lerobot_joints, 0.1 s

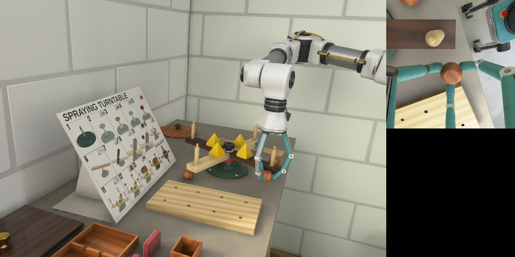R joints 105 29 -104 111 -86 78 131, 420 -15 865, 0 0 -100, -64 77 0, 31, tips 0 -21 198, 20 11 199, -19 11 199. Torso joints 289. Base. Camera 324 855 1270, 34 -89 -30, -93 -37 5
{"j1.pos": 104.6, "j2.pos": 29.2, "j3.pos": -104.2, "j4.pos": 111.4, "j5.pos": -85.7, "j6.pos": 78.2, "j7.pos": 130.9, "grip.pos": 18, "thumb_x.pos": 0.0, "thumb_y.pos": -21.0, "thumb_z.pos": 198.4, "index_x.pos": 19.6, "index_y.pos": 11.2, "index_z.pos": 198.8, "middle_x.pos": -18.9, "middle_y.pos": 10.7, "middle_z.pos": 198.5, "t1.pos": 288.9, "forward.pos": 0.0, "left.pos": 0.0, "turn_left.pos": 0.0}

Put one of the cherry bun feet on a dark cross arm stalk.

{"j1.pos": 109.9, "j2.pos": 32.9, "j3.pos": -100.1, "j4.pos": 112.8, "j5.pos": -79.2, "j6.pos": 83.6, "j7.pos": 128.4, "grip.pos": 9, "thumb_x.pos": 0.0, "thumb_y.pos": -12.5, "thumb_z.pos": 195.9, "index_x.pos": 6.6, "index_y.pos": 3.9, "index_z.pos": 194.4, "middle_x.pos": -6.8, "middle_y.pos": 4.7, "middle_z.pos": 194.3, "t1.pos": 288.9, "forward.pos": -0.1, "left.pos": -0.1, "turn_left.pos": 0.0}
